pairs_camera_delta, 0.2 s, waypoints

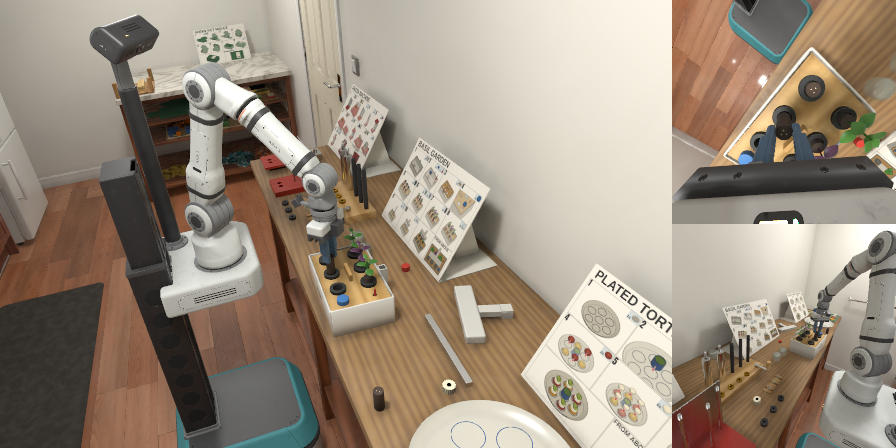R -17 84 1372, 10 86 51, 51 -48 71, 23. Base. Camera 920, -10 -85 -51

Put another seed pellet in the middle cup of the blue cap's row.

position x=+0 y=+2 z=+1 grip=-5 | base forward=+0 left=+0 turn_left=+0.0
